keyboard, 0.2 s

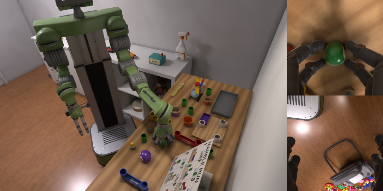R -444 794 711, 2 100 0, 47 -1 -88, 126, tips 18 -74 147, 18 74 147, -18 74 147, -18 -74 147. L 46 835 581, 0 100 0, -94 0 -34, 33, tips 18 24 147, 18 -25 146, -18 -25 146, -18 25 146. Base. Camera 858, -5 64 77, 100 8 0

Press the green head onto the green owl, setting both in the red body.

L> x3 thumb 0 -3 0 index 0 2 0 middle 0 2 0 ring 0 -1 0
